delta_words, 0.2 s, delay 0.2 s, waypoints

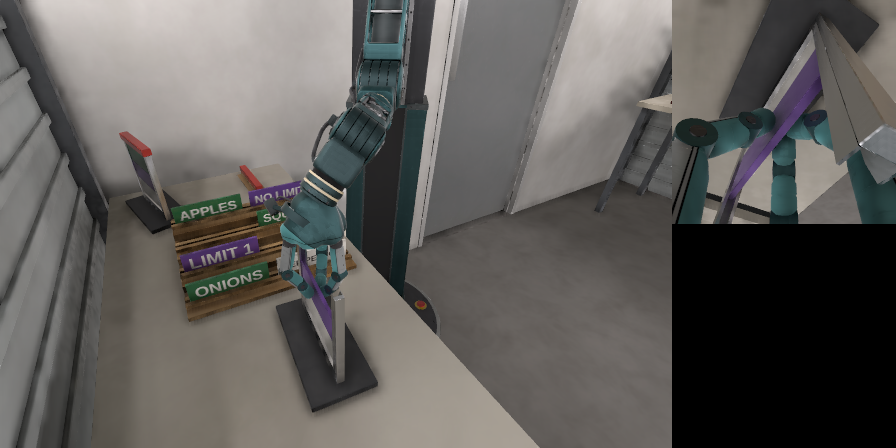R -33 395 410, 3 99 -14, 93 3 38, 7, tips 0 -17 153, 8 5 150, -8 5 151. Base. Camera 519, -1 56 83, 100 1 0

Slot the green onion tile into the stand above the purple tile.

R down 1 tipaway 0 open 25t500492500i513508503m487508501 B500500500
